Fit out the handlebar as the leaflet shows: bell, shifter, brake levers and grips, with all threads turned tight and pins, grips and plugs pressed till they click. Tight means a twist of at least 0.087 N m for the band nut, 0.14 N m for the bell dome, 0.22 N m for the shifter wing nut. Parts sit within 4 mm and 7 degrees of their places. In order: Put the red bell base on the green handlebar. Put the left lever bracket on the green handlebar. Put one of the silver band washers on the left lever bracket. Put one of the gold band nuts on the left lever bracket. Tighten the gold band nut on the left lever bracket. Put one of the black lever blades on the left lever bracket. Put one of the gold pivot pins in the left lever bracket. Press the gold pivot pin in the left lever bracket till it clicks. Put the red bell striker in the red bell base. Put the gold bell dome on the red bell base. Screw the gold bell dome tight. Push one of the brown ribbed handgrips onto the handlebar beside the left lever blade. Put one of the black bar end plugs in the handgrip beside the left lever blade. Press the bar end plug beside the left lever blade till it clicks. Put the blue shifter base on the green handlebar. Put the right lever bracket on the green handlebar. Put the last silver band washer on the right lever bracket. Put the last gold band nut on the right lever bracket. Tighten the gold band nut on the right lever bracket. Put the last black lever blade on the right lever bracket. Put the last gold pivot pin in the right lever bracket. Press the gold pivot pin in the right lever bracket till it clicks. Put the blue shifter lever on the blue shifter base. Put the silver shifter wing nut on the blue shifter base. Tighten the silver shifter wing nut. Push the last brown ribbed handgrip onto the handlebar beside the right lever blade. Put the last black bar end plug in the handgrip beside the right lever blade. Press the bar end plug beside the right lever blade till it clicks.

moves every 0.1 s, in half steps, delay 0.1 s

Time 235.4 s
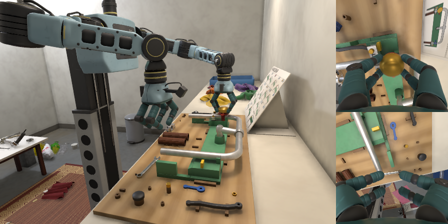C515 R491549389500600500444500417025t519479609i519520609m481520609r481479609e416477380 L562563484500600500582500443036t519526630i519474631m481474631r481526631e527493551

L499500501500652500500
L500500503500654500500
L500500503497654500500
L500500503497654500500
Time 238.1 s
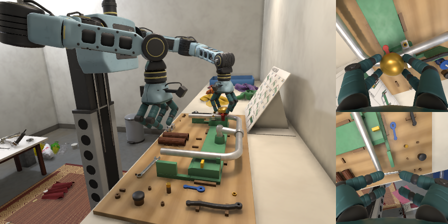C515 R491549389500600500444500417025t519479609i519520609m481520609r481479609e416477380 L562563484500600501428499569044t519530631i519470631m481471631r481530631e528490550

Lm500498500
L498500504499496499500i500499500m500498500
L498500504499476499500t499501500
L500500503500450500500
L499502501500414500500i500499500
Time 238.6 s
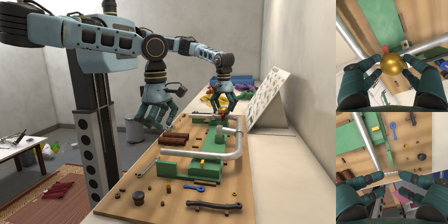C515 R491549389500600500444500417025t519479609i519520609m481520609r481479609e416477380 L562562484500600500426500567046t519531631i519469631m481469631r481531631e528490550

L499502501500382500500
L499502501500362500500
L499500501500352500500
L499500501500348500500
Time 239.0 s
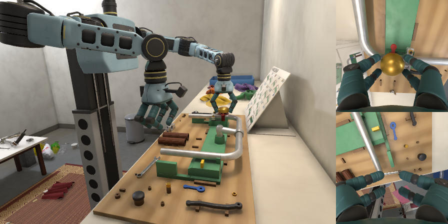C515 R491549389500600500444500417025t519479609i519520609m481520609r481479609e416477380 L562563484500600501402500518047t518532631i519468631m481468631r481531631e527490550

L499500501500348500500
L500502503500348500500
L500502503500348500500
L498502504500346500500
